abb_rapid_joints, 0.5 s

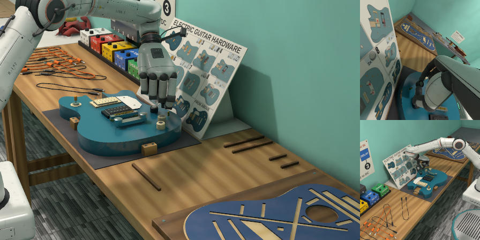R joints -28 39 68 -74 123 87, 636 158 880, -2 -7 -100, -17 -98 7, 9, tips 25 45 154, 25 86 156, 9 64 89, -15 61 80, -31 59 72. Torso joints 381. Base. Camera 3 -1236 1520, 40 82 -41, 90 -43 2
MoveAbsJ [-28.0,39.5,68.2,-74.2,123.1,87.4], vmax, fine, tool0;
g_MoveTo 8.9;
Set_thumb [24.9,44.5,154.1];
Set_index [25.3,85.5,156.1];
Set_middle [8.9,64.0,88.6];
Set_ring [-14.7,61.1,79.6];
Set_little [-31.0,59.2,72.5];
Set_torso [380.6];
Set_base [0.0,0.0,0.0];

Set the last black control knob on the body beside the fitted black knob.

MoveAbsJ [-28.4,41.7,66.4,-72.9,121.5,89.0], vmax, fine, tool0;
g_MoveTo 0.0;
Set_thumb [25.4,50.8,151.9];
Set_index [26.3,79.7,153.8];
Set_middle [9.0,63.7,89.0];
Set_ring [-14.7,60.9,79.5];
Set_little [-30.1,59.0,73.0];
